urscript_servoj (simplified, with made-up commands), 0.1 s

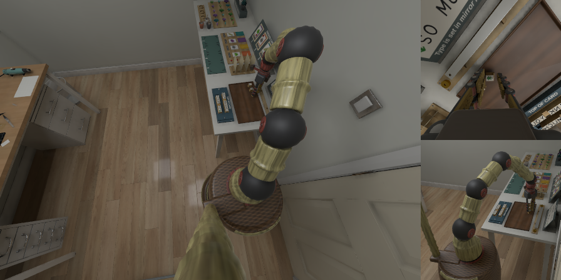R joints 28 36 23 75 0 45 114, 628 -312 55, 0 0 -100, -62 78 0, 31. Torso joints 203. Base. Camera 33 174 869, 36 -9 -93, -25 -97 0
servoj([0.4820, 0.6272, 0.4000, 1.3175, -0.0008, 0.7906, 1.9858])
rq_move(194)
set_torso([0.203])
set_base([0.000, 0.000, 0.0000])

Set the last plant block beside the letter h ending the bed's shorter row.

servoj([0.4801, 0.6435, 0.4060, 1.3104, -0.0008, 0.7745, 1.9877])
set_base([0.000, 0.000, 0.0002])
